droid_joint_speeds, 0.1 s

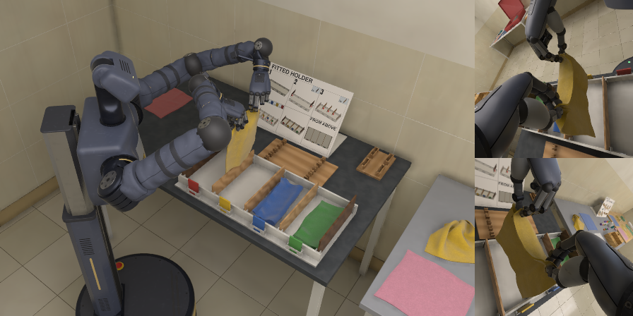R joints 125 6 -95 106 -97 87 -78, 449 78 333, 7 0 -100, 100 -4 7, 0, tips 15 42 123, 23 56 125, 7 57 124, -10 43 56, -22 41 51. L joints 92 41 -66 73 124 -98 -61, 538 185 332, -2 -7 -100, 25 97 -7, 0, tips 18 -41 123, 23 -56 125, 6 -52 123, -10 -43 56, -22 -42 51. Torso joints 681. Base. Camera 233 -1217 1336, 13 74 -66, 99 -15 2

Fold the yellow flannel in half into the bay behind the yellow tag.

[-0.04, -0.02, -0.04, 0.04, -0.05, -0.02, 0.07, 1.00, 0.000, 0.000, 0.000, 0.000, 0.000, 0.000, 0.000, 0.000, 0.000, 0.000, 0.000, 0.000, 0.000, 0.000, 0.000, -0.06, 0.02, 0.00, 0.03, -0.02, 0.03, -0.03, 1.00, 0.000, 0.000, 0.000, 0.000, 0.000, 0.000, 0.000, 0.000, 0.000, 0.000, 0.000, 0.000, 0.000, 0.000, 0.000, 0.000, 0.000, 0.000, 0.00]
